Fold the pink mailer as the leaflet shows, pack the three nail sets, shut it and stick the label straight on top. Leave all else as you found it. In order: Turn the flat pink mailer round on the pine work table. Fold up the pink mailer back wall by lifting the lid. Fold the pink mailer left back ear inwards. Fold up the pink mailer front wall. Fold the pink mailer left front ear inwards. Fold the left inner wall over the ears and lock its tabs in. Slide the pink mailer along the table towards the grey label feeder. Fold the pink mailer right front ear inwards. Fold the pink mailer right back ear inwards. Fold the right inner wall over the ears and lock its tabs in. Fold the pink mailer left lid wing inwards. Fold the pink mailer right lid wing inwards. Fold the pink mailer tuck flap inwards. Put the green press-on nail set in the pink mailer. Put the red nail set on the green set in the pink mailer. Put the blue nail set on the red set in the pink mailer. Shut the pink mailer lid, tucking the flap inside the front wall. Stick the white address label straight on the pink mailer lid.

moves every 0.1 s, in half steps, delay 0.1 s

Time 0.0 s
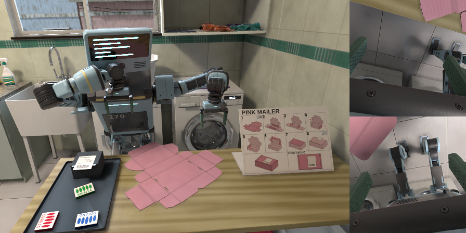C524 R427612514500600499401500488110e359576482 L548630513500600500401500488110e562583589

hold
R500496500 L500496500
R500488500e508506496 L500488500e499484502
R500476500e512502494 L500476500e498470503
R500464500e512492497 L500462500e500464503
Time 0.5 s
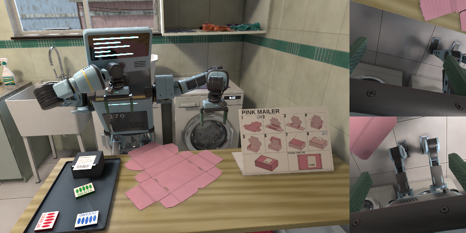C524 R427610514500600499401500488110e359576482 L548628513500600499401500488110e562582589

R499454502e510480500 L500454500e502462501
R499446502498500499500e510472503 L500446500498500499500e500458500
R500448500e508468503 L500448500e500462500
R500454500e506468505 L500452500e502464501
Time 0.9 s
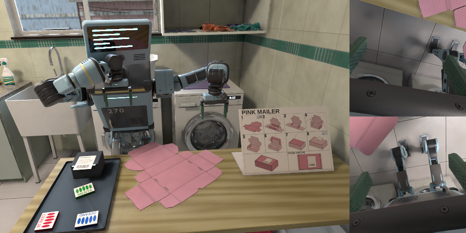C524 R427600515501600498401501488110e361573482 L548617513501600499401500488110e562573589

R500458500e505468504 L500458500e501466498
R500462500e503468505 L500462500e503468500
R500460500499500502500e503466505 L500460500e503466500
R500458500e503464505 L500456500e502464501
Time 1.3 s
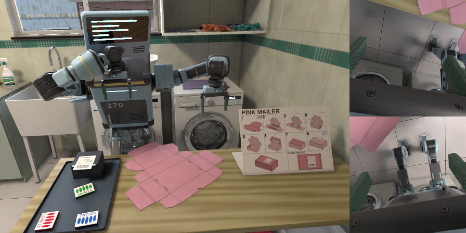C524 R427591515501600498401501488110e362566483 L548608514500600499401500488110e562566589

R500460500e501466506 L500458500e502466501
R500462500e499468504 L500464500499500502500e502468501
R500458500e499464507 L500460500e502466501
R500458500e499464507 L500458500e503464500
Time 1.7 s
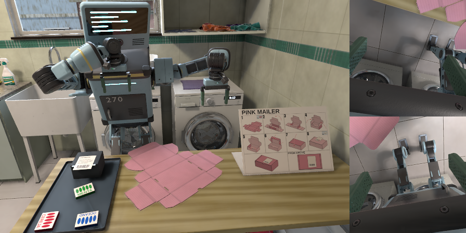C524 R427582515500600498401500488110e363558484 L548599514500600498401500488110e562558589

R500458500e498464509 L500456500e501460498
R500460500e497464510 L500458500e500458500
R500462500e497466510 L500464500e500458500
R500466500e494468511 L500466500e499454502
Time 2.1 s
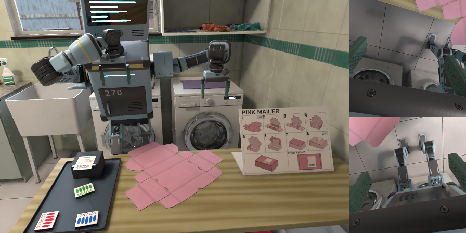C524 R427573515500600498401500488110e362550486 L547590514500600498401500488110e563550589

R501474498e493474512 L500474500e499450502
R500486497503500500500e494488508 L500486500503500500500e497458500
R500496497e498502503 L501498498e498478496
R500504497
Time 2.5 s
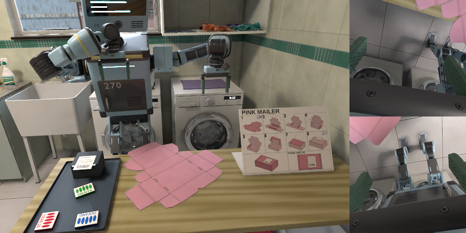C524 R427568514501600499401500488110e361545488 L548586514500600499401500488110e562540589

hold
hold
hold
hold
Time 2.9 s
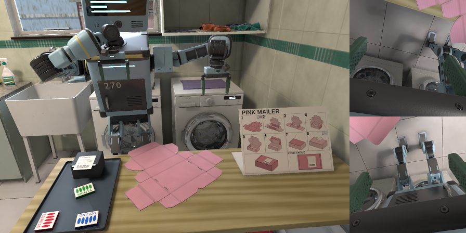C524 R427568514501600499401500488110e361546488 L548586513500600499401500488110e562540589

B501503500
B503507499
B504513498
B506518498
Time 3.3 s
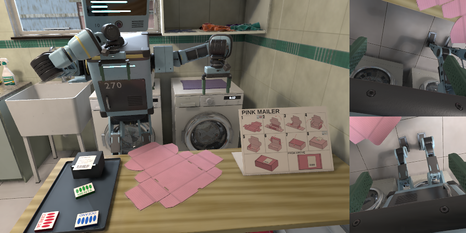C524 R429568514501600499401501488110e362546488 L549586513500600499401500488110e564540588

B507522498
B509525497
L500500500 B510529497
B511532496
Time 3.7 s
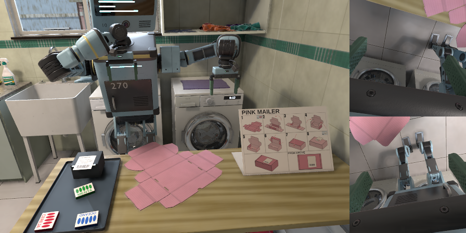C524 R438568512501600499401501489110e371546486 L559586510500600499401500489110e573540585

B512535496
B513536496
B513537496
B513537496
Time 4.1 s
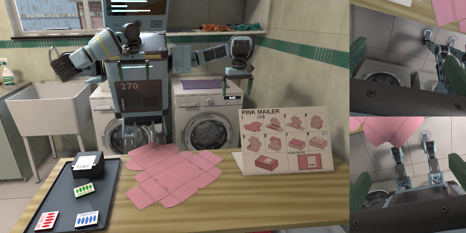C524 R453568508501600499400501490110e385546483 L574586504500600499401500490110e588540580

B512537496
B512537496
B512535496
B511532496
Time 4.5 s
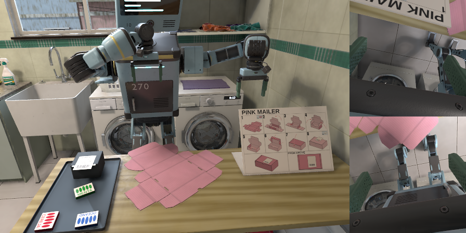C524 R469568504501600499400501491110e400546480 L589586499500600499400500491110e604540575

B510529496
B509525497
B508521498
B506517498
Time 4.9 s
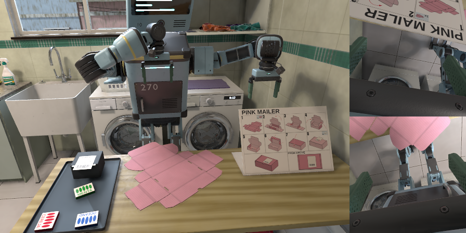C524 R480568500500600499400500492110e412546477 L601586494500600499400500492110e617540570

R497500500 B504513498
B502508499
hold
hold
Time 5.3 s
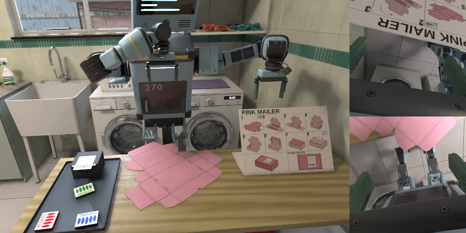C524 R485568499500600499400500493110e418546476 L605586493500600499400500493110e623540567

hold
hold
hold
hold
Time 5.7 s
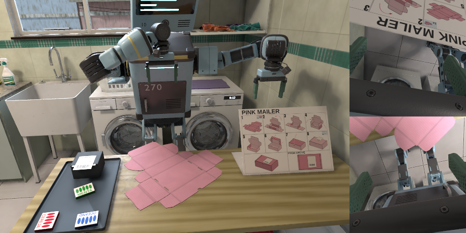C524 R485568499501600499400501493110e418546476 L605586493500600499400500492110e623540568

hold
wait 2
R499500502503498500500
R498502503506496502500
R496502505510494503500e496502499
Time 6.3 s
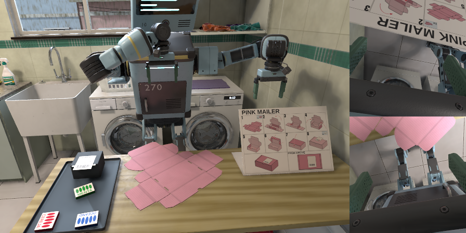C524 R485568499501600500400501492110e418546476 L605586493500600499400500492110e623540568

R495502506514492501500
R491500508519488502500e488506498
R490500510523486500500e490506500
R490498513528484500500e486510499
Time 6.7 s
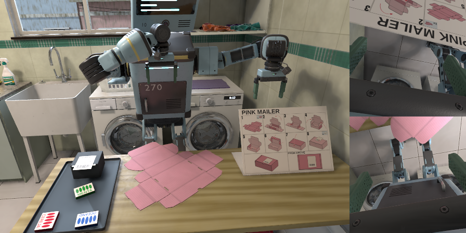C524 R483569501499599510401500486110e416547476 L605586493500600499400500492110e623540568

R490496515532482498500e486512499
R500494526536490493500e484520498
R514490544542506485500e484528498
R524484557548518482500e484538498
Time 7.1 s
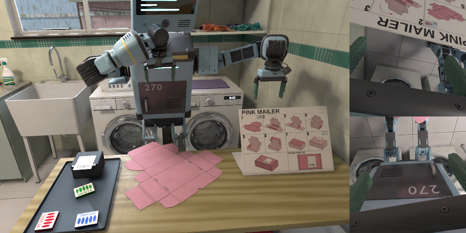C524 R482568505499595532403507476110e413550476 L605586493500600499400500492110e623540568

R527474560554522484500e484542498
R526462557560524486500e483544499
R526448551564526487500e479548501
R524432544569528491500e478550503
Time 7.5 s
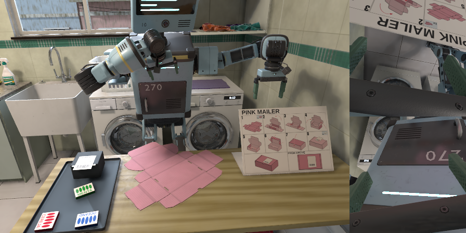C524 R487563517517574565403524498110e410558475 L605586493500600499400500492110e623540568

R521422532575530493500e476552504
R520412516579530497500e475556509
R517406495584528500500e476556511
R513402477589526504500e474556513
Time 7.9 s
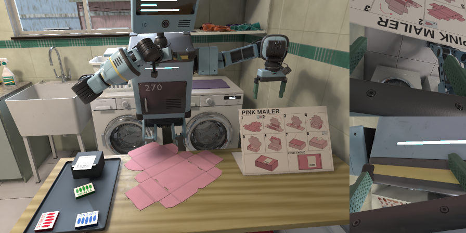C524 R492546524537531588408521532110e405569476 L605586493500600499400500492110e623540568

R510404452594526511500e473560514
R506410428597522513500e472560519
R502422407598520514500e471560523
R500440388602516517500e472558526
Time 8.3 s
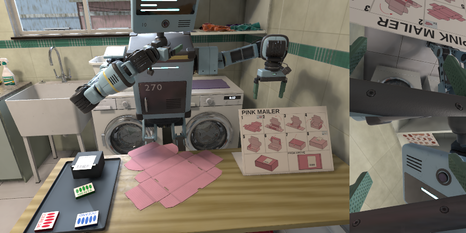C524 R494526515554474580416485552110e399581479 L605586493500600499400500492110e623540568

R498462371605512519500
R495486358606508521500
R492514353606506521500
R490542354606502521500
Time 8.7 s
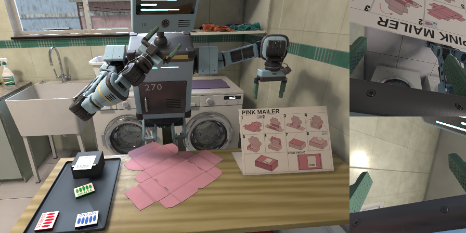C524 R494517488567436538426440530110e393593485 L605586493500600499400500492110e623540568

R490570362606500521500
R491596373606498521500
R490616390605494519500
R485632409603492518500
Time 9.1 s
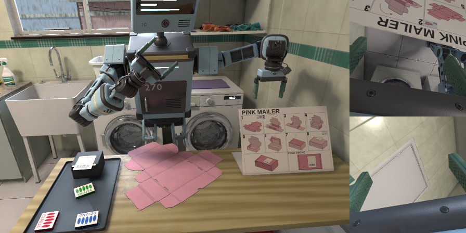C524 R492530458577438485437427475110e387603493 L605586493500600499400500492110e623540568

R479640427604492514500e472536542
R474646443605492509500e475538544
R470648464603494508500
R467644481599496507500
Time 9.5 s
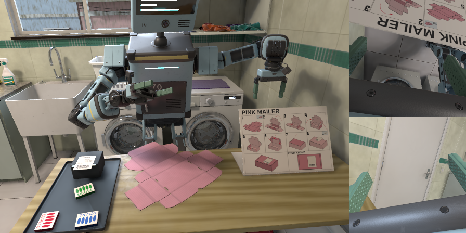C524 R487560442584471454446462425110e381610502 L605586493500600499400500492110e623540568

R466642498596498505500
R464636513590500505500
R465626528586502507500e480518541
R465614538582504506500e483518538
